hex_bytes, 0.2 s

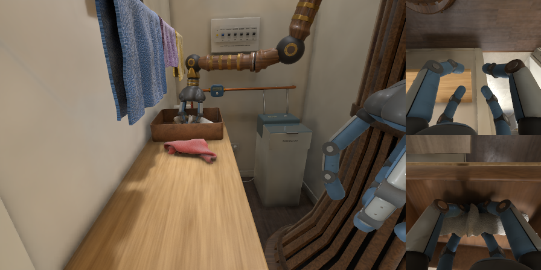R -70 312 976, -10 99 -14, 70 -3 -71, 30, tips 0 -24 177, 23 -2 177, -5 26 178, -28 1 176. L 220 198 221, -31 95 0, 66 22 -72, 59, tips 0 40 179, 40 0 179, 0 -39 179, -39 0 179. Base. Camera 1202, -1 36 93, 100 3 0

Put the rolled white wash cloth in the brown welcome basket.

8587AF80C8A78A3804ECB800800800800800800800800800800800800800800800800800800B19800800800800800800800800800800800800800800800
